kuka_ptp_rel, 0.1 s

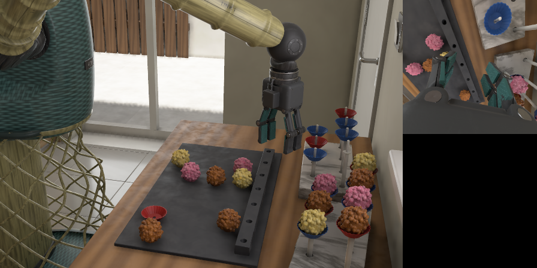R joints 131 36 32 93 -55 -62 -22, 808 -317 153, 1 0 -100, 79 -61 0, 66. Torso joints 604. Base. Camera 841 -1387 627, -18 90 -40, 98 20 0

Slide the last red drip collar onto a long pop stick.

PTP_REL {A1 1.48, A2 2.18, A3 -1.19, A4 2.90, A5 -1.71, A6 0.48, A7 0.76}
